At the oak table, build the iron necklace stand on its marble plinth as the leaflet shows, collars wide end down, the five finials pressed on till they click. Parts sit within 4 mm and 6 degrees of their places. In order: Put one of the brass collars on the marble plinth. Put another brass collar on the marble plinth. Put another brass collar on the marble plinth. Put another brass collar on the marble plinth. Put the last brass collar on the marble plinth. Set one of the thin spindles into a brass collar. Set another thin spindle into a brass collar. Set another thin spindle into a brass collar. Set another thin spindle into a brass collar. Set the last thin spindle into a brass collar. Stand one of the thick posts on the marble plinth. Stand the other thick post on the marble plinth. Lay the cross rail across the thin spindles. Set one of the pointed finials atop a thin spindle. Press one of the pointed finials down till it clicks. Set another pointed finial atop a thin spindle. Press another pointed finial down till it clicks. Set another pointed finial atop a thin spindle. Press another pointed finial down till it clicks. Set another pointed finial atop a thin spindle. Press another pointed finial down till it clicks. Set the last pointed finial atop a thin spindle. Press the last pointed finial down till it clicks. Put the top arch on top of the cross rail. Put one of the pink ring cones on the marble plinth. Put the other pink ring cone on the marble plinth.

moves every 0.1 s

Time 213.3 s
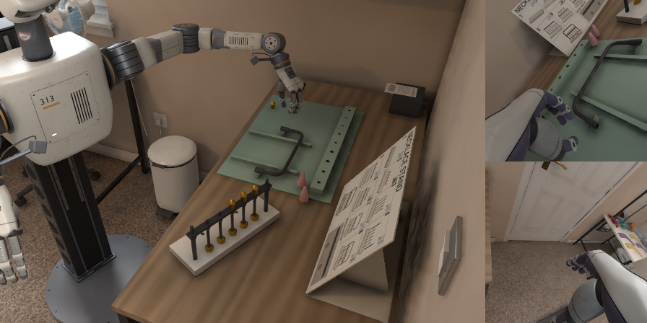C539 R392664386500600500539500408096t515488623i521606624m504606625r487607622l472604602e306638384 L541699578499600500438500579026t515474624i524433625m507433625r490460566l479460560e450655621

L521510558
L520511556
L518516550500501499500
L515522541
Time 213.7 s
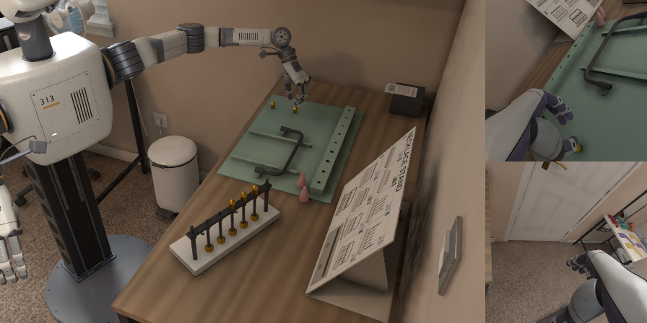C539 R392664386500600500539500408096t515488623i521606624m504606625r487607622l472604602e306638384 L548705599500600500439500580026t515474624i524433625m507433625r490460566l479460560e455654619

L509524526
L505521512501500500500
L501513504
hold
